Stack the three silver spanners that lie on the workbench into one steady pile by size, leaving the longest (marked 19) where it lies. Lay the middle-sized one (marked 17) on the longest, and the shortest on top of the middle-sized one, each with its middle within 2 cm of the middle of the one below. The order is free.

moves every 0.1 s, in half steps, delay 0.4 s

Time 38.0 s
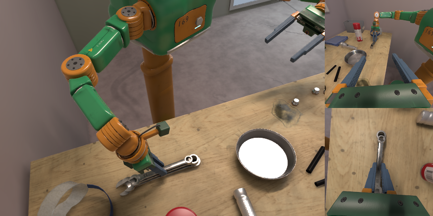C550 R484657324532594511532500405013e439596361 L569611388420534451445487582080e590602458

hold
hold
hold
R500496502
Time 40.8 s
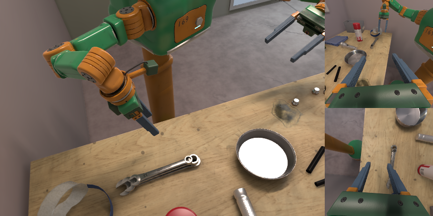C550 R481628342532594511533500405050e428591369 L569611388420534451445487582080e590602458

hold
hold
hold
hold
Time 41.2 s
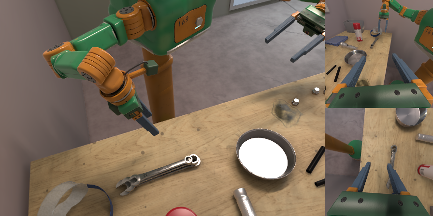C550 R481628342532594511533500405050e428591369 L569611387420534451445487582080e590602458

done
